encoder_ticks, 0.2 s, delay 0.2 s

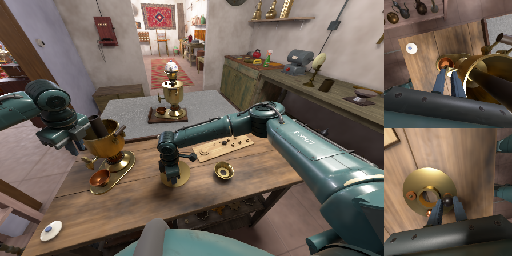R joints 84 15 -107 93 83 -72 -13, 424 -14 45, 0 0 -100, -100 -3 0, 25. L joints 90 50 -83 98 77 -102 -70, 501 292 220, 11 22 -97, 90 -43 0, 15. Torso joints 401. Base. Head -14 38. Camera 113 -20 551, 76 -19 -62, -24 -97 0
3005,2220,832,3101,2996,1231,1906,25,3070,2618,1099,3165,2925,893,1254,15,401,0,0,2048,1891,2481

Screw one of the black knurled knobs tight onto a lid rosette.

2988,2222,849,3096,2988,1213,2448,0,3070,2618,1099,3165,2925,893,1254,15,400,0,0,2048,1892,2481
